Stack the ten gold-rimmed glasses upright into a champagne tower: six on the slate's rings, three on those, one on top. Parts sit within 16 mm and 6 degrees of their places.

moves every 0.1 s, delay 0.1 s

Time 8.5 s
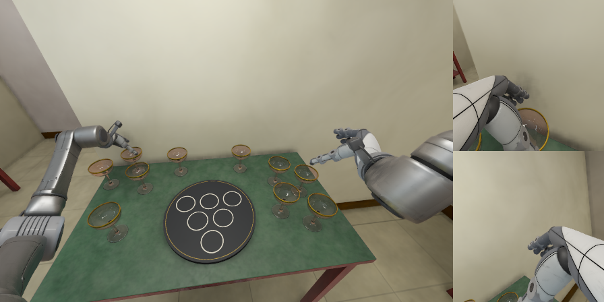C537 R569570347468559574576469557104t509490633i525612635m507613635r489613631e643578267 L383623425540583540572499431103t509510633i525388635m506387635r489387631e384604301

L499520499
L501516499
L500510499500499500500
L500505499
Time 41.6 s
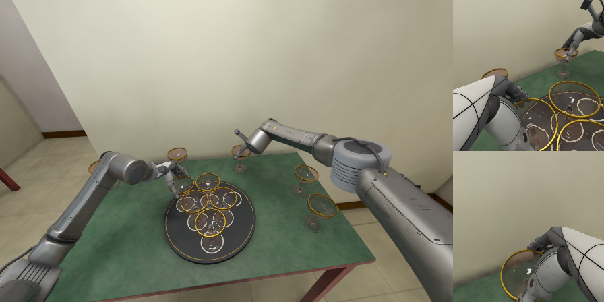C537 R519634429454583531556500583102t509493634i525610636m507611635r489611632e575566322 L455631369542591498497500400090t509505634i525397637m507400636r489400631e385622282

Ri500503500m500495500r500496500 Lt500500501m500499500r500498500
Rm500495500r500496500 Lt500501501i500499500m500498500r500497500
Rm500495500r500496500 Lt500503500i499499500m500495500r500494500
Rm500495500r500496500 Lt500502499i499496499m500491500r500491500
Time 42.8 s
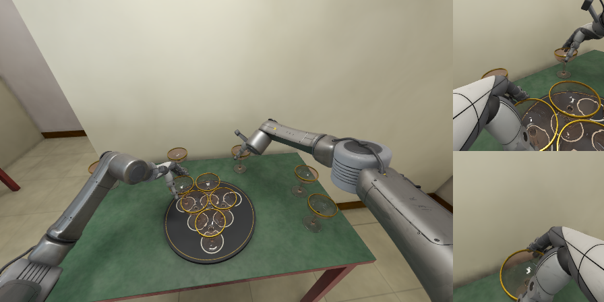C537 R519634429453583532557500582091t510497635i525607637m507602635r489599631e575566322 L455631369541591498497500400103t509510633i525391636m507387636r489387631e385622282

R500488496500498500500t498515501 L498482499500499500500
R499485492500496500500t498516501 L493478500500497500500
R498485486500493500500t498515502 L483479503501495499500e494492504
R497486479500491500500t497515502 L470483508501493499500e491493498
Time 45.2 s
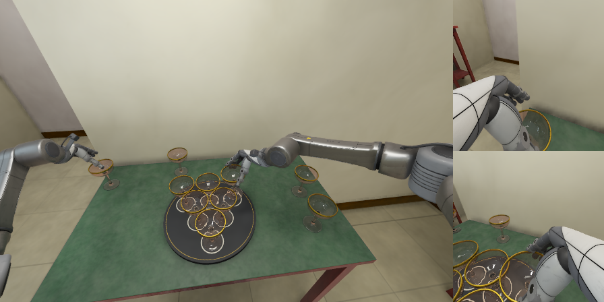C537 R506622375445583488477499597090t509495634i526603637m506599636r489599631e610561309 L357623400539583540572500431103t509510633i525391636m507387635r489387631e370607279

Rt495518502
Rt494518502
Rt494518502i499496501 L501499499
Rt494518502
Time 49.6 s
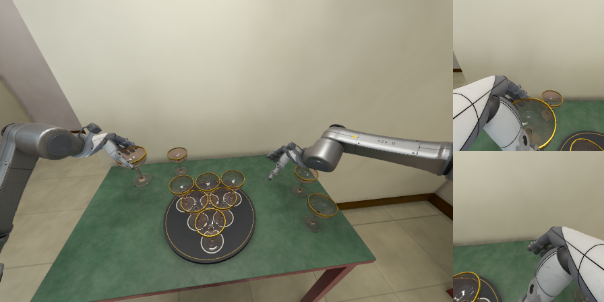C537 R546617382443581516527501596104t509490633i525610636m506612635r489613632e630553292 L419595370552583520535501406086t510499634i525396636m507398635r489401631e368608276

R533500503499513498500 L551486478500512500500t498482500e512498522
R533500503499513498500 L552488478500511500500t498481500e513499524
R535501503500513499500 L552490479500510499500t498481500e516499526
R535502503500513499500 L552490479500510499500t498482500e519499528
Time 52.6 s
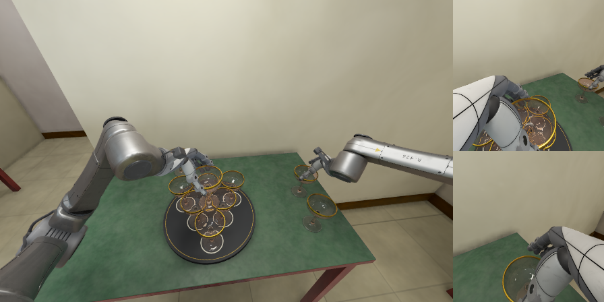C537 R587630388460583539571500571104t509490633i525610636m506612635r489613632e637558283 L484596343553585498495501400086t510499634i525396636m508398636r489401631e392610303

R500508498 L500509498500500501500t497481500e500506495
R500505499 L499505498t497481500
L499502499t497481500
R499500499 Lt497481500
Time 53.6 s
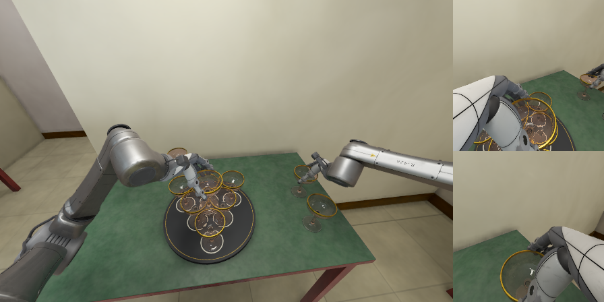C537 R587634388461583539571500571099t509494634i525608636m506609635r489611632e636561284 L484600343552585498495501400086t510499634i526396636m508398635r489401631e392613301

R499501499t500501500i500505498m500496499r500496500 Lm500499500
R499501500500500501500m500496500r500496500 Lt500501500i500499500m500499500r500498500
Rm500495500r500496500 Lt500501500m500498500r500497500
Rm500495500r500496500 Lt499505500i500495500m500495500r500494500
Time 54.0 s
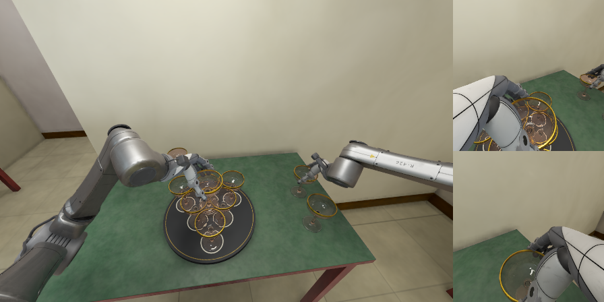C537 R587635388460583540571500571096t509494633i525608636m506604635r489606632e636561284 L485600343552585498495500400089t510501634i526394635m508396635r489400631e392613301

Rm500495500r500496500 Lt498510499i499496500m499492500r500490500
Rm500495500r500496500 Lt499508499i499496499m499493500r500491500
Rt500509502i500501500m500499500r500499500 Lr500493500
Rt501517502i500497501m500498500 Lt500499500
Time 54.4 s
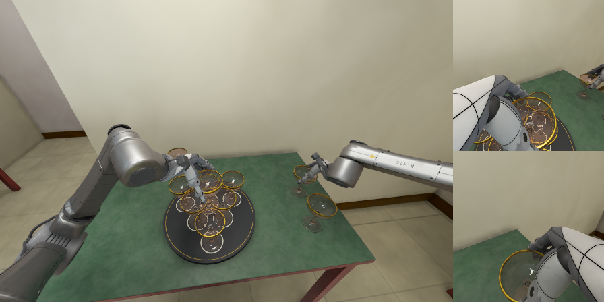C537 R586635388460583540571500571095t509493633i525608636m506599635r489601632e636561284 L484600343552585498495500400103t509510633i525389635m507389636r489390632e392613301

Rt501524502i500492502m500495500 Lt500499500
R499495499t500520501i499490502m500491499 L500495499
R499489498500499500500t499518501i499489502m500490499 L500488499
R494480497500497500500t499517501 L498482501
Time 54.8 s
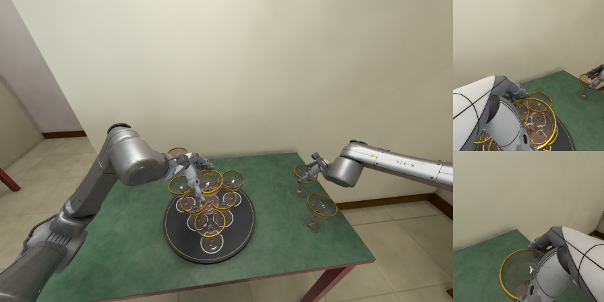C537 R586634388460583539571500571089t510500634i525608636m506601635r489601632e636561284 L485599343552585498495500400103t509510633i525387635m507387636r489386632e392613301

R487473495500494500500t499518501m500490500 L495477504500499500500
R478467493500491500500t499518501 L488477514500497500500e500486512
R469463491500488500500t499518501 L480480525500495499500e496488507
R464463490500486500500t499518501 L474486534500493499500e492491501
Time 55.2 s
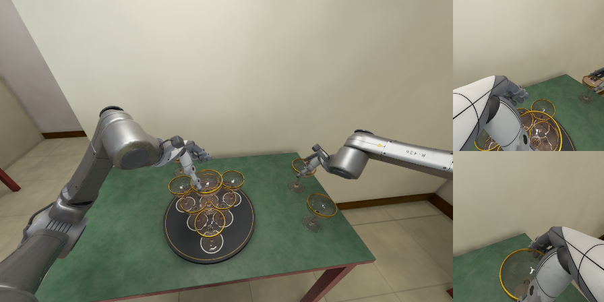C537 R579622386456583535563500578089t510499634i525607636m506601635r489601632e637555283 L481590348552585499498500400103t509510633i525387635m507387636r489386632e392606306

R461464489500484500500t499518501 L470492540501492499500e490493497
R458466489500483500500t498518501i500491502 L469499544501491500500e491496496
R457469489500483500500t498518501 L470504544500491500500e494498497
R456471489500482500500t498518501 L471508544501490499500e496501496
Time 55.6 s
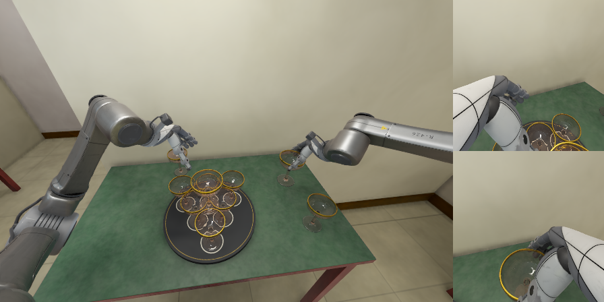C537 R562607381450583524543500590089t510499634i525607636m506601635r489601632e636547284 L469587366553585505510500400103t509510633i525387634m507387636r489386632e388603306

R454473489500481501500t498517501 L472513544501490499500e498503496
R453475488500481501500t498517501 L473517543501490500500e501504498
R452477489500482501500t498518501 L474520543501489500500e503505499
R451480489500482501500t498518501 L476523542501489499500e505506500
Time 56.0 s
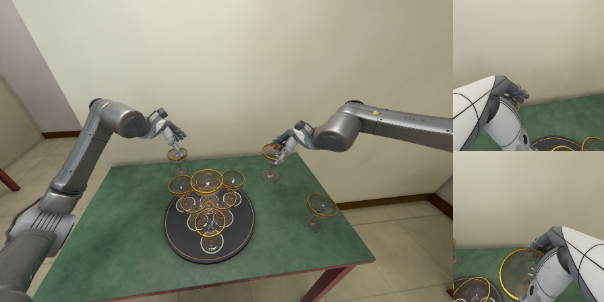C537 R542597376445583509517500599089t510499634i525607636m506601635r489601632e632542289 L457593386552584512523500403103t509510633i525387634m507387636r489386632e387603305

R450482489500482501500t497517501 L477526541501489499500e508507501
R450485489500483500500t497517501 L479529540501490500500e510507502
R449488489500483500500t497517501 L480530539501490500500e512506504
R449491489500485501500t497518501 L481531537501491500500e513506505
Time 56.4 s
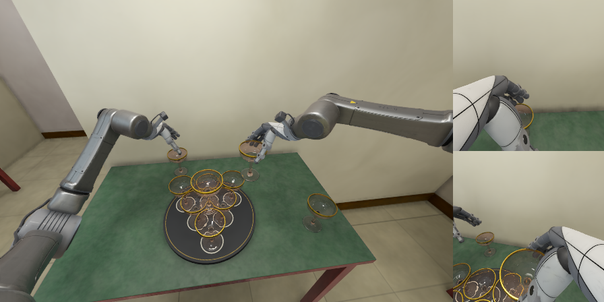C537 R520590371445583495491500600089t510499634i525607636m506601635r489601632e623542298 L448605404551584520537499407103t509510633i525387634m507387636r489386632e390605305

R451494490501487501500t497518501 L483532535501492500500e514506506
R458497491501489501500t497518501 L486530529502493500500
R466501492500491501500t497518501 L490526523502494500500
R475504493500494500500t497517501 L494520516501495501500
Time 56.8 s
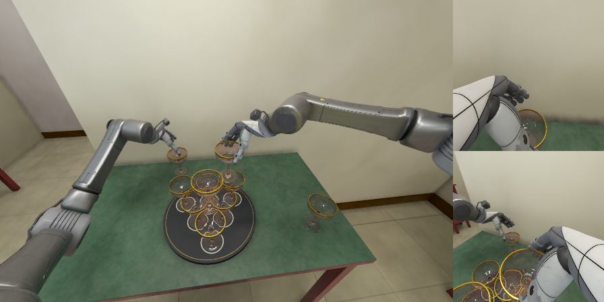C537 R500588367446583484472500596089t510499634i525607636m506601635r489601632e612544307 L441618419550583525547499412103t509510633i525387634m507387636r489386632e395607307

R484505495500496500500t497517501 L497514509
R493503497t496517500 L499509503
Rt496518501 L501503500501499500500
R501499498t496518501
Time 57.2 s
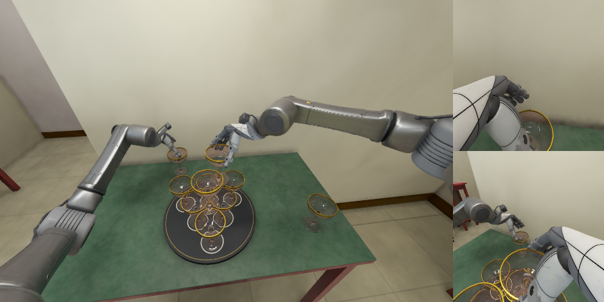C537 R494590366448583481467500594089t510499634i525607636m506601635r489601632e606547311 L439624423548583527549500413103t509510633i525387634m507387636r489386632e397608308

Rt496518501
Rt496518501
Rt496518501
Rt496518501m501491500
R502498498t496518501 L502498499
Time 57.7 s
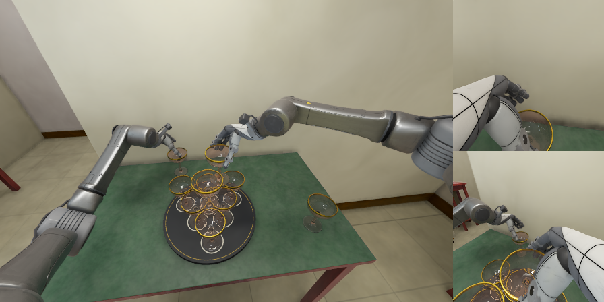C537 R494591366447583482467500594089t510499634i525607636m506601635r489601632e606547311 L439624423548583528550500413103t509510633i525387634m507387636r489386632e397608308

Rt496518501
Rt496518500
R501499499t496518500
Rt495517500
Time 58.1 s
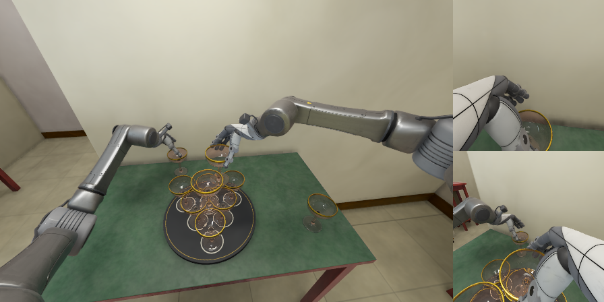C537 R494590366447583482467500594089t510499634i525607636m507601636r489601632e607547311 L439624423548583528550500413103t509510633i525387634m507387636r489386632e397608308

R501500499t495517501 L500499498
R501504499t495517501 L500504498
R501508499501500499500t495517501 L500509498
R501512499501500498500t495518501e496502502 L500513499e506507498
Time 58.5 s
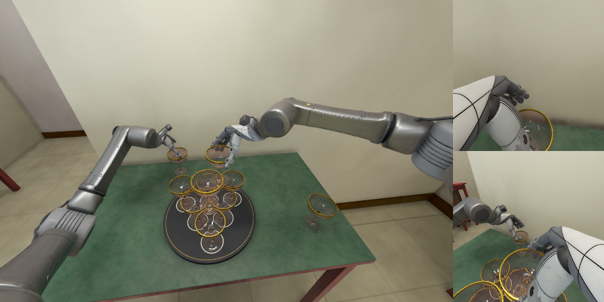C537 R494592366448583482467500595089t510499634i525607636m507601636r489601632e607547311 L439625423548583528550500413103t509510633i525387634m507387636r489386632e397608308

R501514500501500498500t495518501 L500515499e507508498
R501512500501500498500t495518501 L500513498
R501509499t495518501 L500509498
R501505499500500499500t495518501 L500506499
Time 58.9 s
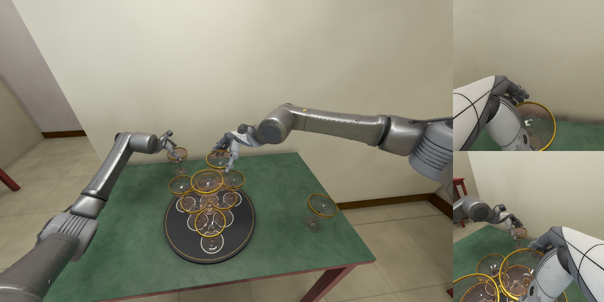C537 R495598367450585483467500594089t510499634i525607636m507601636r489601632e606548312 L439632423548583528550500413103t509510633i525387634m507387636r489386632e398611306

R501503498t495518501 L501504499
Rt495518501
Rt495518501
R501499499t495518501m499491500
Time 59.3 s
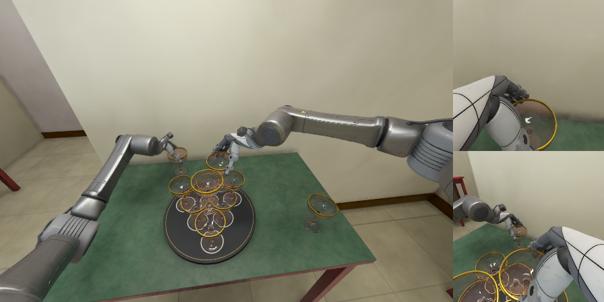C537 R495600367451585483467500594089t510499634i525607636m507601636r489601632e605549312 L439634423548583528550500413103t509510633i525387634m507387636r489386632e398612306

Rt495518501
R500500499t497512501i500494502m500494500 L500499499t501495501i500505501m500502500r500502500
Rt499504500i500498500m500498500 L500501499t501491501i500509501m500506500r500506500
Rt500499500i499500500m501500500 L501502499t502489501i500511501m500509500r500509500
Ri500501500m500501500r500501500 L501501499t501495500i500506500m500510500r500510500
Rm500501500r500502500 Lt500499500i500501500m500499500
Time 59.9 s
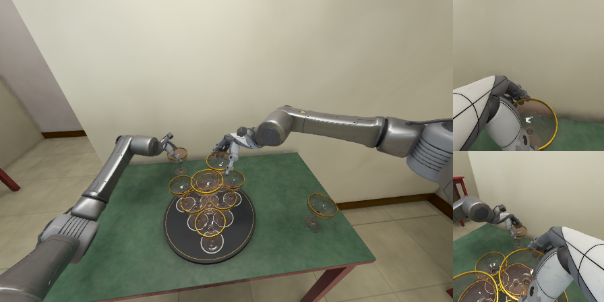C537 R495600367451585483467500594091t510498634i526607636m507601636r489601632e605549312 L439634423548583528550500413094t510503634i525394635m507392636r489391632e398612305

Rt500500501i500501500m500501500r500502500 Lt500491501i499505501m500499500
Rt500498500m500503500r500504500 Lt500482502i499509502m500501500
R501498498t499494499i499501500m500508500r500509500 L501498499t501478501i499513502m499505500
R501492498t499494499i499502500m499510500r500509500 L501494499t500482501i499514502
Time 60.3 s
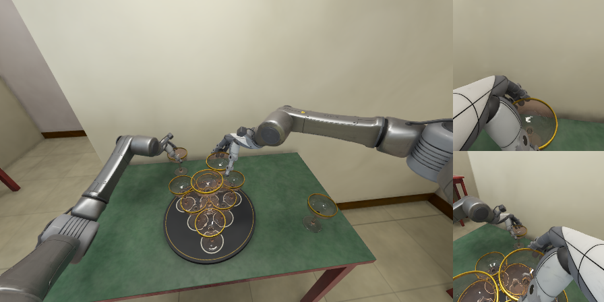C537 R495600367451585482467500594096t509495634i526610636m507603636r489604632e605549312 L439634423548583528550500413087t511499634i525395635m507396636r489399632e398612305

R502486499i499502499 L501488498t500482500i499517501m500506500r500502500
R505480498500502500500t500499500 L503479496500502500500t500482500
R511479496500504500500i500502499 L506473493500504500500t500482500m500505500e499493505
R524487494500506500500 L509466489501505500500t500480500
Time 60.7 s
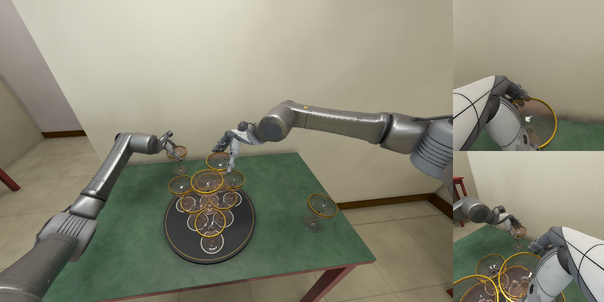C537 R496595366450585483468501595104t509489633i524608636m506613636r489613632e606546311 L439630422549583527549500413085t511498634i525396635m507397636r489401632e397611306

R537497494500507500500t500501500 L512462485500506500500t500480500i499515501m500504500
R546504492500510500500 L514461482500508500500t499480500
R550509490500512500500 L516462479500509500500t499480500e496491504
R551512489500514499500 L516463476500509500500t499481500
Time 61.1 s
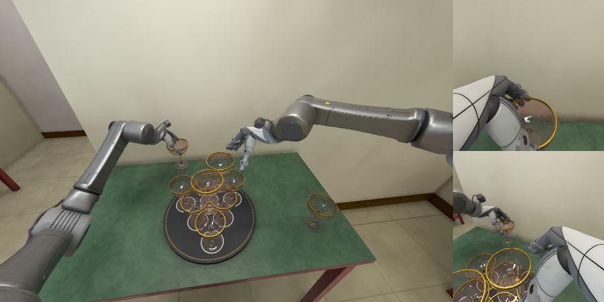C537 R509593365449585489480500598104t509490633i524607636m506613636r489613632e617542303 L444616417551583523541500409085t511498634i525396635m507397635r489401632e394607307

R551513488500514499500 L517464473500510500500t499481500
R550515487500515499500 L517467471500510499500t499481500
R549516487499515499500e524498471 L518469469499510499500t499481500e497494502
R549517487499515499500 L518472467499511500500t499481500e498495502
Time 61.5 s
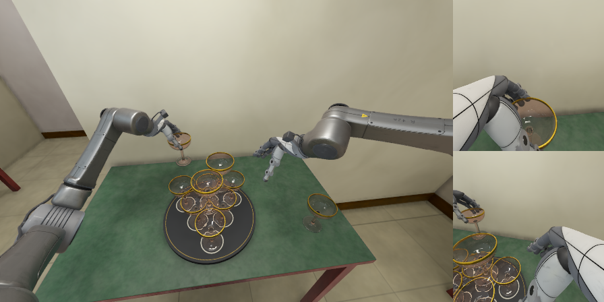C537 R531599360448585501501500600104t509490633i524607636m506613636r489613632e631541290 L451601406554583517528501404085t511498634i526396635m507397635r489401632e391603307

R549518487500515499500 L518476465500511500500t499481500e497496501
R548518486500516499500 L518480463500510500500t499481500e496498499
R547518485499515499500 L517483461499510499500t499481500e496499498
R546519485499514499500 L517487460499510499500t499481500e497501496
